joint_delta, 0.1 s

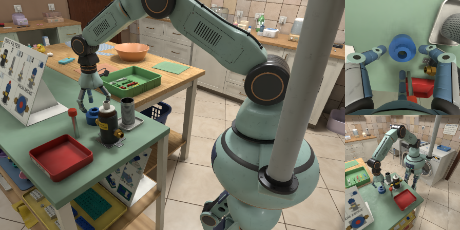R joints 2 50 70 1 54 -143, 621 -16 919, 0 0 -100, -78 63 0, 79, tips 0 -47 146, 41 24 147, -42 24 146. Torso joints 312. Base. Camera 52 662 1391, 26 -81 -52, -94 -34 5

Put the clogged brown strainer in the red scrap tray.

R492433533499533509496t500501500i499500500m501500500 B500500500
